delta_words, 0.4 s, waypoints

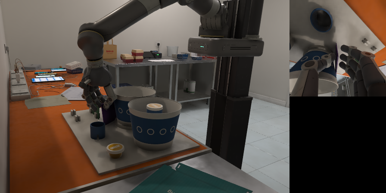R -167 290 910, 7 95 30, -89 -8 46, 12, tips 0 -18 175, 30 17 177, 0 17 178, -30 16 178. Base. Camera 398, 1 27 96, 100 -3 0

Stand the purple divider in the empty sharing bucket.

R left 4 down 7 away 6 tipaway 0 close 8t500504501i500496500m500496500r500496500 B500500500
